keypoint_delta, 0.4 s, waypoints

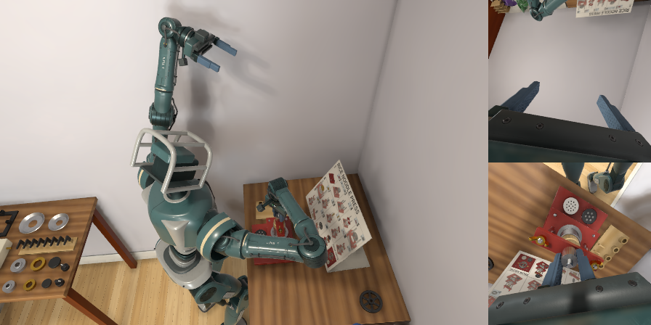R 27 1200 775, -1 100 0, -68 0 73, 26. L -118 543 955, 82 39 -42, 42 10 90, 110. Base. Camera 2212, -8 73 67, 99 10 0

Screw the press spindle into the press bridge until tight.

R500501500465499514535500486 L500500499500499501500500501 B500500500
